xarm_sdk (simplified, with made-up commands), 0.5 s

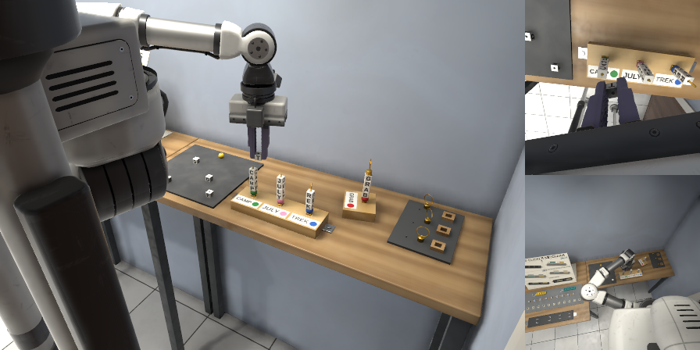R 602 80 940, -1 0 -100, 49 -87 -1, 13. Base. Camera 50 -386 1323, 66 54 -52, 63 -77 -1
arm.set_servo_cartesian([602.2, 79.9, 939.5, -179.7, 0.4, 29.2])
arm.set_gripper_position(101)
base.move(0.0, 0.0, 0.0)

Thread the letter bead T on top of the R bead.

arm.set_servo_cartesian([622.4, -30.0, 948.3, -180.0, 0.4, 12.2])
arm.set_gripper_position(1)
